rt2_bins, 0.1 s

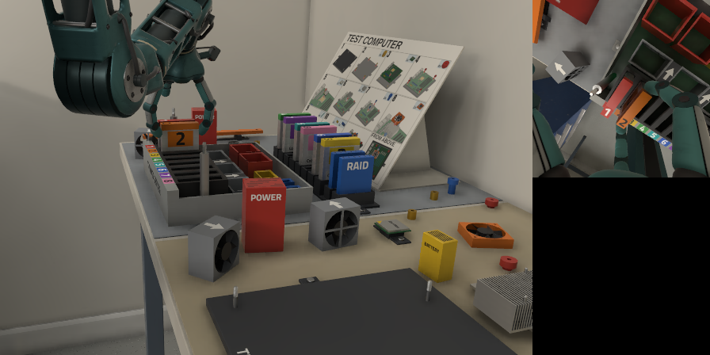R 218 394 106, -2 20 -98, 14 -97 -20, 123, tips 0 -116 131, 41 24 154, -39 23 154. Base. Camera 161 -608 331, 22 92 -32, 98 -22 3

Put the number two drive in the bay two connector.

0 128 128 128 128 128 128 68 128 128 128 140 135 129 115 136 130 128 128 128
